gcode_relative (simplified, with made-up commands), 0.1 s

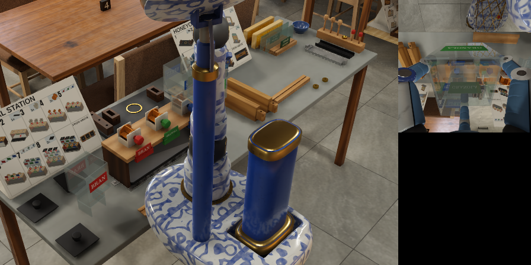R 304 -261 389, -1 -2 -100, 49 87 -2, 107, tips 0 -64 147, 56 31 147, -49 28 147. Base. Camera -711 868 1342, 53 -58 -62, -73 -69 1

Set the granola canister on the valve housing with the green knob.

G91 G1 X6.4 Y19.2 Z3.8 A0.0 B0.0 C0.0 S91.9
